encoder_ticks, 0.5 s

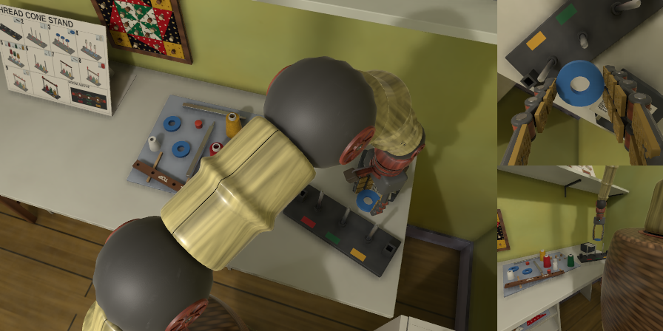R joints 57 31 31 84 1 34 23, 365 -506 1006, 1 0 -100, 98 17 1, 55. Torso joints 412. Base. Camera -16 -197 1931, 49 -2 -87, -13 -99 -4
2693,2397,2405,2999,2055,2431,2306,55,412,0,0,2048

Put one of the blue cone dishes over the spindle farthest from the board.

2751,2391,2420,3016,2043,2409,2364,46,412,0,0,2048
